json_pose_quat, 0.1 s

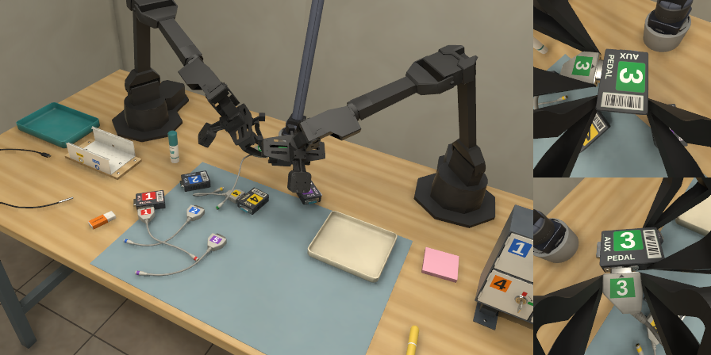R 206 -29 115, -28 48 -83, 88 47 -3, 39. L 222 31 107, -44 -40 -80, -50 85 -15, 49. Camera 1156 304 828, -74 -25 -62, -35 94 4
{"right": {"position": [0.206, -0.029, 0.115], "rotation": [0.253, -0.496, -0.819, -0.138], "gripper": 0.039}, "left": {"position": [0.222, 0.031, 0.107], "rotation": [0.275, 0.228, -0.922, 0.150], "gripper": 0.049}}

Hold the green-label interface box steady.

{"right": {"position": [0.205, -0.029, 0.115], "rotation": [0.254, -0.494, -0.820, -0.137], "gripper": 0.029}, "left": {"position": [0.221, 0.031, 0.107], "rotation": [0.276, 0.228, -0.922, 0.148], "gripper": 0.039}}
